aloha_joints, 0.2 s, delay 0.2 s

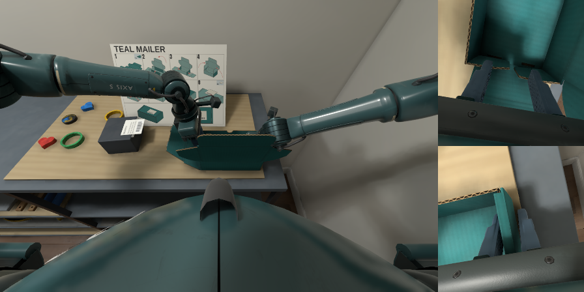R joints 95 34 -126 112 -135 57 100, 480 -139 33, 50 2 -87, 0 -100 -2, 20. L joints 96 29 -112 98 -82 59 -24, 453 62 86, 1 -21 -98, -100 -1 -1, 51. Torso joints 458. Base. Head 0 52. Camera 100 0 510, 62 0 -78, 0 -100 0
[1.680, 0.498, -1.952, 1.715, -1.432, 1.037, -0.411, 0.46, 1.659, 0.586, -2.201, 1.963, -2.359, 0.991, 1.752, 0.18, 0.458, 0.000, 0.000, 0.000, 0.000, 0.906]

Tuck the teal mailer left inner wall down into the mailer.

[1.669, 0.490, -1.960, 1.703, -1.442, 1.030, -0.413, 0.46, 1.624, 0.587, -2.214, 1.958, -2.458, 1.003, 1.801, 0.11, 0.456, 0.000, 0.000, 0.000, 0.000, 0.906]
